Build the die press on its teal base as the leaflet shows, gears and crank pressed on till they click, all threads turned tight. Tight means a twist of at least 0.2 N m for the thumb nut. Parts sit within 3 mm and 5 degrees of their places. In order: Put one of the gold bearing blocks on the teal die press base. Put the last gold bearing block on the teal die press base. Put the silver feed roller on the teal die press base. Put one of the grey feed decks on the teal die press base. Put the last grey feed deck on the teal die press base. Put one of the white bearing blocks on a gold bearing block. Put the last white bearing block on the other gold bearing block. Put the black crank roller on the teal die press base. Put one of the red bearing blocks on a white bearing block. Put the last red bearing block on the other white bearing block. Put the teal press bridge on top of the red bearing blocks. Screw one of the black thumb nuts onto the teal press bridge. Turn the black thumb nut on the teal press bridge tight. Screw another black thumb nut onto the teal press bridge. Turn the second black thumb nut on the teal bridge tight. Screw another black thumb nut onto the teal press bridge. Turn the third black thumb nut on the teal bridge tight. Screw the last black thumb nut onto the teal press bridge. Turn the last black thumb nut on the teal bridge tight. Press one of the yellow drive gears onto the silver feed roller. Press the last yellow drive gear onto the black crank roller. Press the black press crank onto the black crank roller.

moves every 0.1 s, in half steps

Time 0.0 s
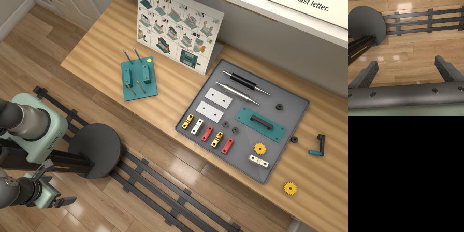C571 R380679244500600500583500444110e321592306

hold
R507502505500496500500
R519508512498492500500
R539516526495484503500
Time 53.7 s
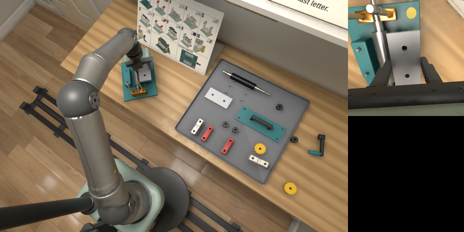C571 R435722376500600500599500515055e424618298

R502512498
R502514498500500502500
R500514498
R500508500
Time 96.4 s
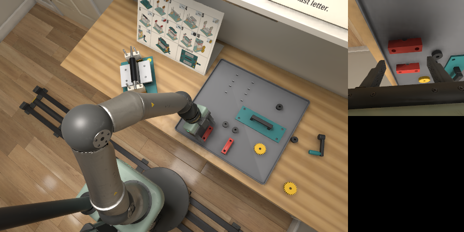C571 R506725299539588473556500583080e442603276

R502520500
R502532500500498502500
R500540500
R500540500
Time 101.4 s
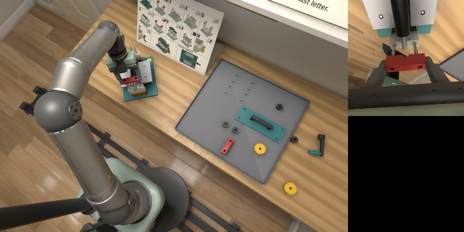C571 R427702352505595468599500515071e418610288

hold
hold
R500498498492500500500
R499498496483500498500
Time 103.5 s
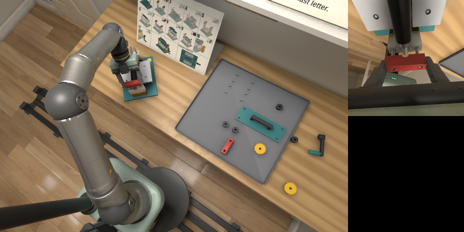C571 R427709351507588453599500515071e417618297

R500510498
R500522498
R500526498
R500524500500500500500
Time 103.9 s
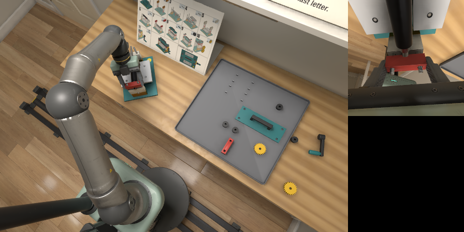C571 R427712351507588454599500515071e417619298

R500514500
hold
hold
R500500500500500500515
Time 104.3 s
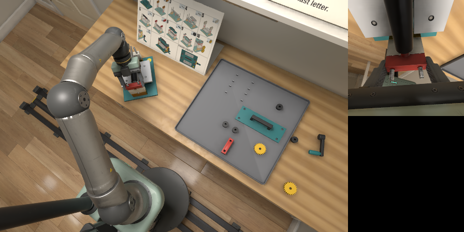C571 R427714351507588454599500515071e417620299

hold
hold
hold
R500498500
R500484500
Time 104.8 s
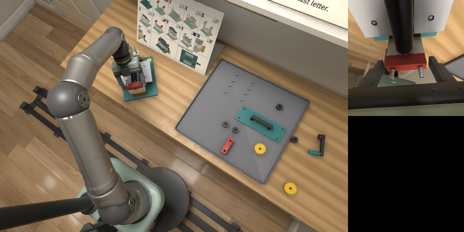C571 R427714351507588454599500515086e417620299

R502466500
R505440497
R512418491502496500500
R529414481504492501500
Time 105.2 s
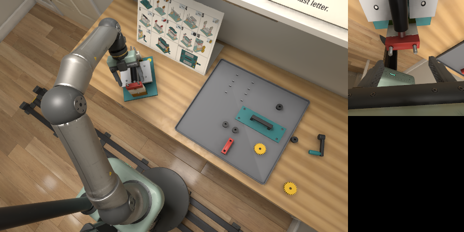C571 R429699350508589455598500517086e418614293

R547424471505490503500
R568450458509484502500
R586480445511480502500
R593508440511478504500
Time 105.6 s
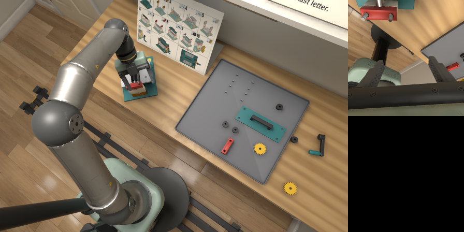C571 R445691339511592463596500530086e424604280

R595526441511478504500e524468445
R595532439511478504500e521474450
R593534440512478506494
R595534439512478506500
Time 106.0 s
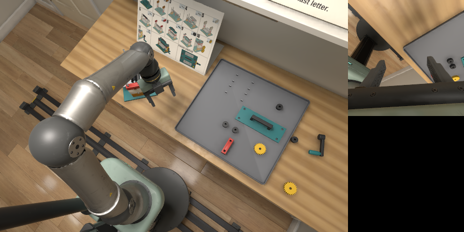C571 R467698325513596473589501546080e430598269

R595534439512478506500
R593534440512478506500
R593534440512478508500
R593534440512478508500
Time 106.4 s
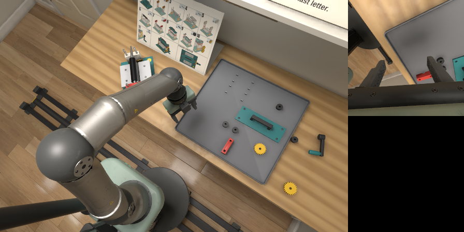C571 R487706312511598484580501560080e437596262

R593536440510478508500
R591534440510478508500
R591534440510478508500
R593534440510478508500
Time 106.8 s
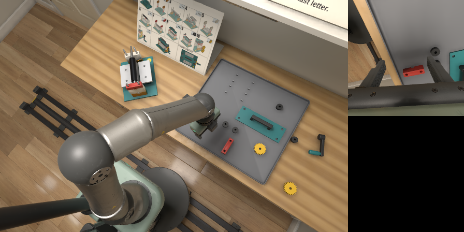C571 R508714298506600494568500573080e447597260

R591534440508478508500
R583536442508478508500
R573538450508482508500e565526506
R546538469503488505500e548524512
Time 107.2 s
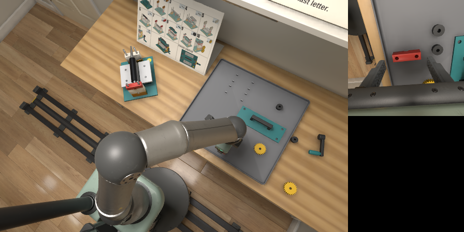C571 R525722286500600500557500582080e462602261

R518534490
R502520500
hold
hold
hold
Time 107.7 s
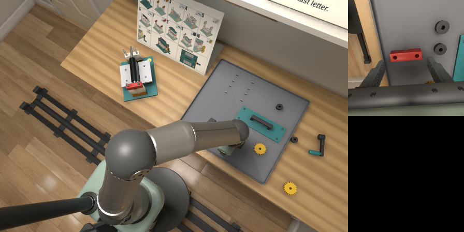C571 R526726286500600500556500583080e466604262

R500512498
R500526498502500500500
R500536500
R500540500
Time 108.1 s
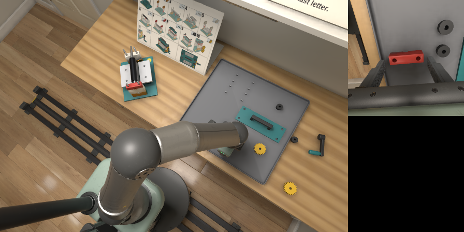C571 R526731285500600500556500583080e468606264

R500536500
R502526500
R500514500
hold
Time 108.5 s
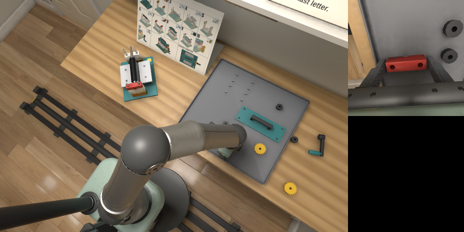C571 R526737285500600500556500583080e472609265

hold
R500500500
R500500500500500500479
hold
hold
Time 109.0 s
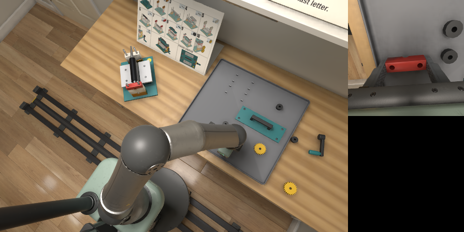C571 R526737285500600500556500583071e472609265

hold
R500498500
R500484502
R495468507
R475454526500506500500
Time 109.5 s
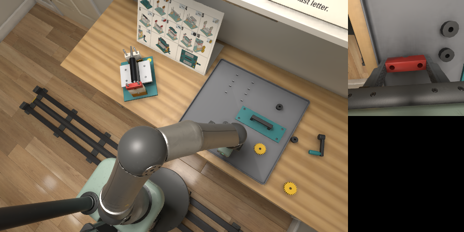C571 R526733286500600501556499583071e469607264

R453448548500510500500
R433456567500514500500
R421470578498518500500
R419476584498518500500
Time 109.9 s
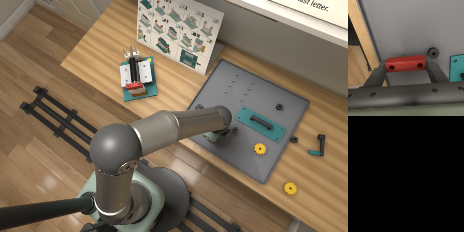C571 R512724300500600500565500576071e457602266

R419476584500518500500e447492520
R419476584502518500500e449494520
R417476585500518502500
R418476582500518502500
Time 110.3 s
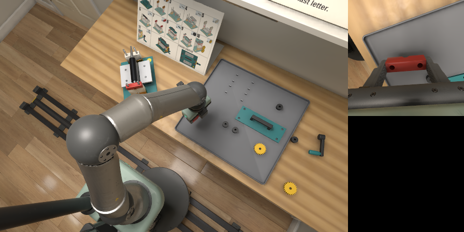C571 R494718319500600500575500566071e446601270

R420476582500518500500
R419476584500518500500
R417476585500518502500
R417476585500518502500
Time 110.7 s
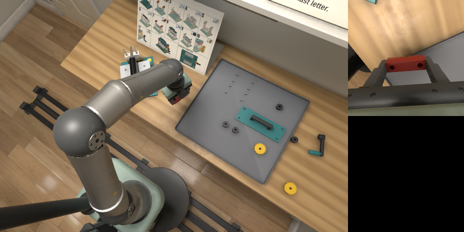C571 R476713338500600500583500555071e438601275

R419476584500518500500
R419478584500518500500e461518534
R419476584502518500500e459520536
R418476582502518500500e463524537
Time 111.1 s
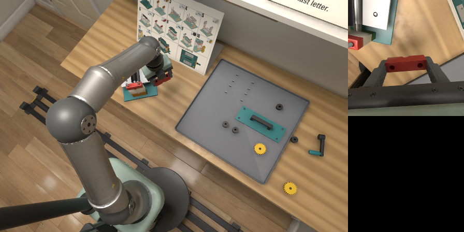C571 R458708357500600500590500543071e430605282

R420476582500518500500e466528541
R419478584500518502500e467534544
R419476584500518502500
R419476584500518500500
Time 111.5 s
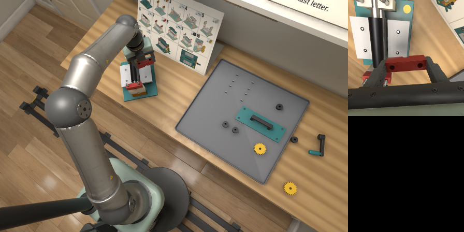C571 R439702375500600500596500529071e422613292

R419478584502518500500
R422482580502516500500
R432490569500514500500
R457508545500510502500
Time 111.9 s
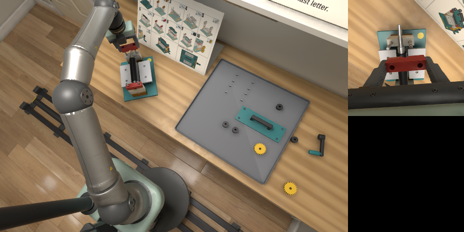C571 R423698393501600499599499517071e416626304

R482524521
R497518505
hold
hold
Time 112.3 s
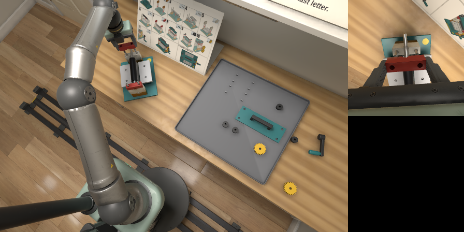C571 R420702395500600500599500515071e415629306

hold
R500508502
R500516502500502498500
R502522502
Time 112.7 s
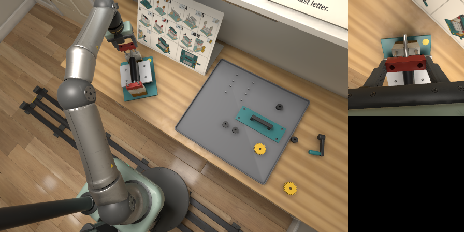C571 R420703396500600500599500515071e415629307

R500524500
R500522500
R500520500
hold
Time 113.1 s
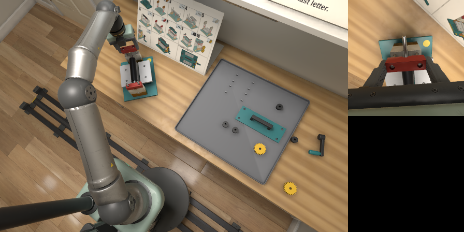C571 R420708396501600500599500514071e415631308

R500504500
hold
hold
R500512500
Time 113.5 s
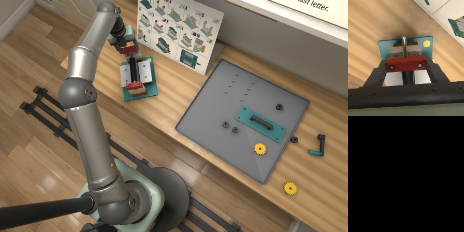C571 R420709396501600500599500514071e415631308

R500522500
R500526500
R500520500
R500512500
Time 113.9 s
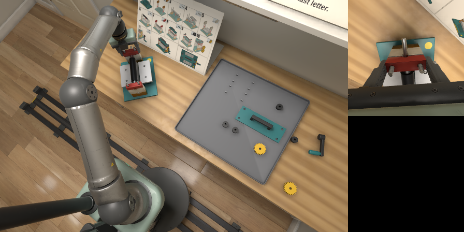C571 R420714396500600500599500514071e415632309

hold
hold
hold
R502500500502500500515
hold
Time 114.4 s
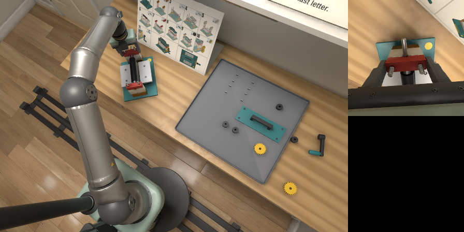C571 R420714396501600500599499514086e415632308

hold
hold
R498490500
R498474500
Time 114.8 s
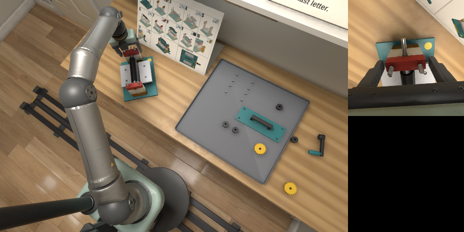C571 R420714396501600501599499514086e415632308

R504452499
R509426496498498500500
R522412487498496500500e508472482
R538412477498494500500
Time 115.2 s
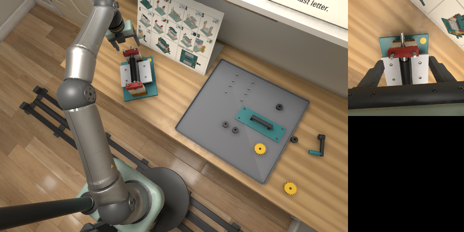C571 R423699394501600500599499516086e416627305

R557430464498490500500
R581456453496486499500
R593482442496484499500
R599504440496484499500
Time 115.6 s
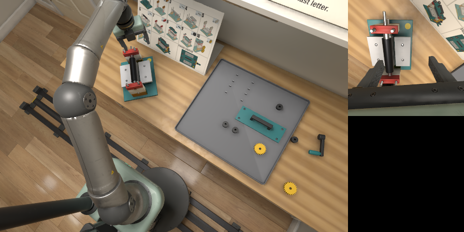C571 R439688384501600498597500526086e423617297

R601516438496484499500
R601522440496484499500
R603522437495482497500e532482478
R603524437495482497500e530486481
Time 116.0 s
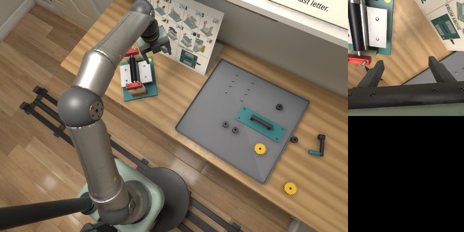C571 R462692370502600495592500538086e431611291

R601522440495484497500e535490482
R603522439496484499500e538492485
R603524437496482499460
R603522437497484497460
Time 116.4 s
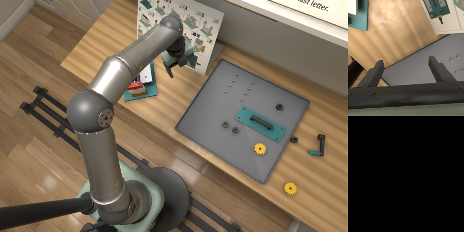C571 R485698356504600492586500550081e440609287

R603522439497484497460
R603522439495482497485
R603524439495484497500
R603522439497484497500
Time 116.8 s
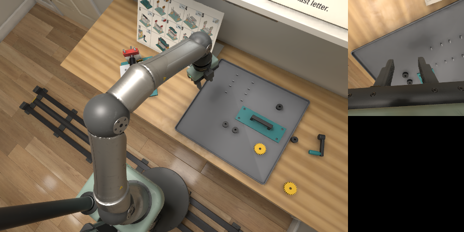C571 R508703342507599490579500561046e450610284

R603522439497482497500
R603524439497482497500e544516496
R603522439497484497500e545518498
R601520440497484497500
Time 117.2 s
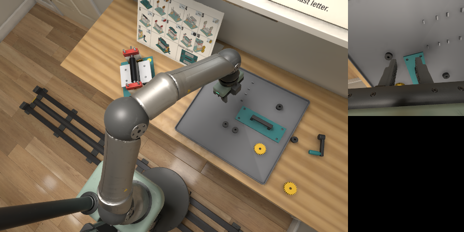C571 R531708329511599489570500571035e460613283

R603524437497484497500
R603524439497484497500
R600524442499484496500
R592526446499484496500
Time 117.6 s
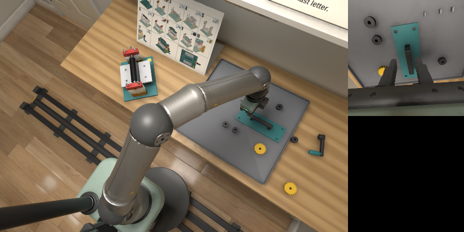C571 R554713315514598489561500579035e474619280

R571530459499488496500
R536534479499494496500
R509526494
R502512500
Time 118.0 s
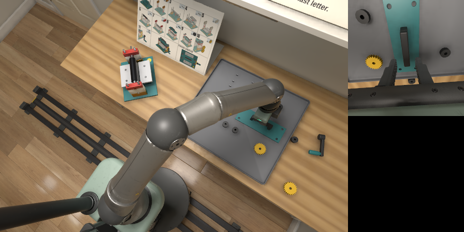C571 R563720309517598489556500583035e481623279

hold
hold
hold
R498512500
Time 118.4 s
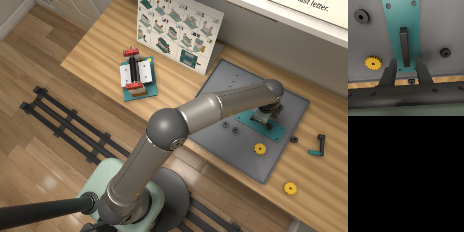C571 R564720309517598489556500583035e481623279

R498526500
R500538500
R500542500
R500536500
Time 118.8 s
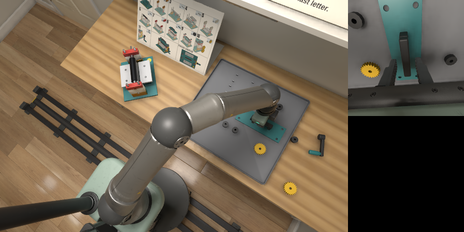C571 R563729309517598489556500583035e483626281

R500528500
R500514500e502510510
hold
hold
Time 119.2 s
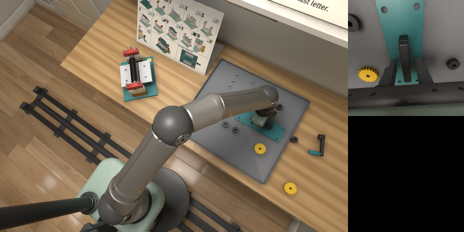C571 R563731309517598489556500583035e483628282

hold
R500500500500500502472
hold
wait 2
R500498500
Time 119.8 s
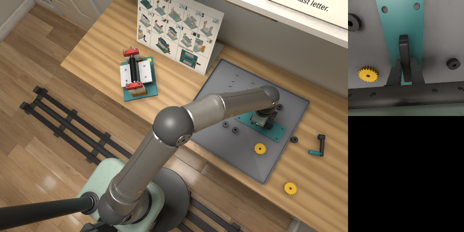C571 R563731309516598489556500583016e483628282

R498484500
R492466502
R470444513500504498500
R445430527500510498500
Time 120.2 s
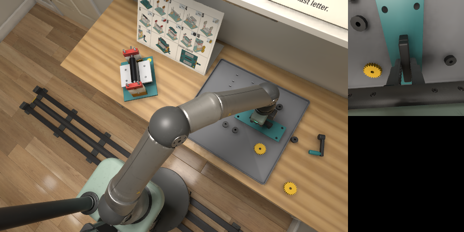C571 R561725310516598489557500582016e480624281

R417432540500514500500
R403442543498516502500
R400448546498518500500
R398450546500518500500
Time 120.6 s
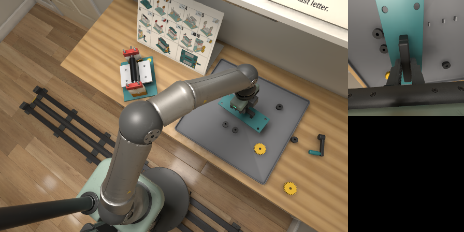C571 R541711320515598487567500574016e465614282

R396448546500516500500e431468502
R396448546500518500500e433474501
R394454549500518500500
R396456548500518500500
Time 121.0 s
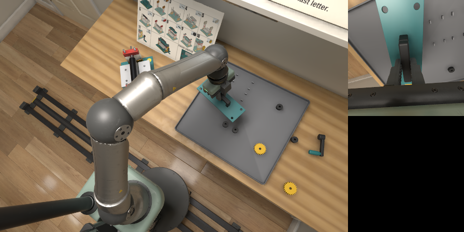C571 R517701330513598485576500565016e450608281

R394460549500518502500
R392466549500518502500
R390470550500518500500
R391476552500518500500
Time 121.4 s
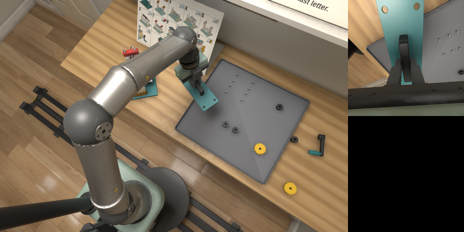C571 R493693341511598483585500553016e440605280

R391482552500518500500
R388486550500518500500e457506518
R388490550500518500500e455510520
R388496550500518500500
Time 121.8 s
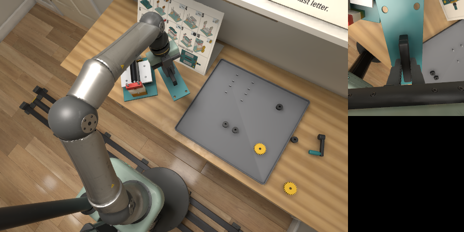C571 R469690353509598482591499540016e430606283

R388500550500518502500
R388500550500520502500
R389502552500520500500
R389504552500518500500
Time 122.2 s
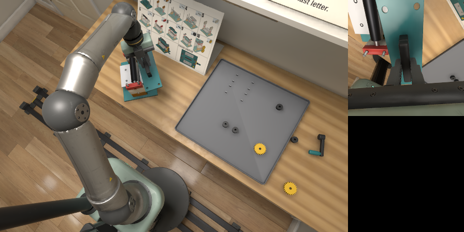C571 R444690364505598481597500526016e422611290

R394508547500516500500
R409512541500516500500
R442522526
R476528512500504502500e483516514
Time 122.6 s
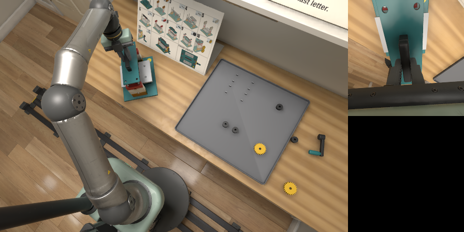C571 R424693373504598480599499516016e415618297

R497518503e491508506
hold
hold
hold
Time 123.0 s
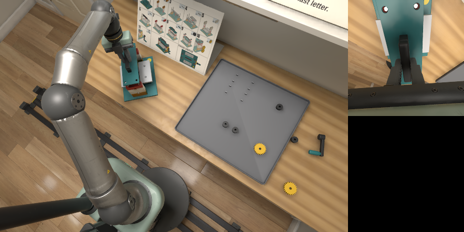C571 R424696374503598480599500514016e414619297

R500506498
R500516498502498500500
R500522500
R500522500
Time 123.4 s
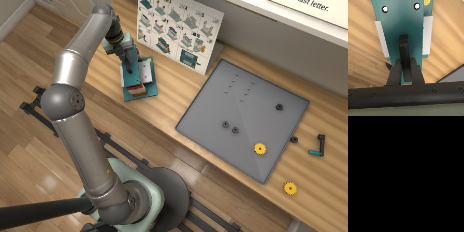C571 R424699373503598481599500515016e414619297

R500522500
R500518500
R500510500
hold
